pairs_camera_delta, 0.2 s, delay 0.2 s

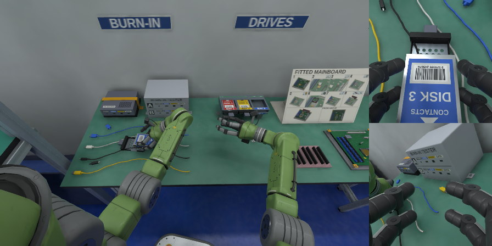R 171 -3 732, -79 -31 52, 59 -18 79, 34, tips 19 -25 147, 18 25 147, -18 25 146, -18 -25 147. L -202 75 794, -75 36 55, 11 -76 64, 57, tips 19 37 146, 18 -36 147, -18 -40 147, -18 39 147. Base. Camera 1572, 0 -65 -76

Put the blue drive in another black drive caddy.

R: position x=-1 y=+0 z=+0 rotation rx=+0.0 ry=+0.1 rz=+0.0 grip=+1 thumb thumb_x=+0 thumb_y=-1 thumb_z=+0 index index_x=+0 index_y=+0 index_z=+0 middle middle_x=+0 middle_y=+1 middle_z=+0 ring ring_x=+0 ring_y=+0 ring_z=+0 | L: position x=-55 y=+13 z=+22 rotation rx=-0.1 ry=-1.1 rz=+0.3 grip=+1 thumb thumb_x=+0 thumb_y=+0 thumb_z=+0 index index_x=+0 index_y=+0 index_z=+0 middle middle_x=+0 middle_y=+41 middle_z=-12 ring ring_x=+0 ring_y=-40 ring_z=-12 | base forward=+0 left=+0 turn_left=+0.0
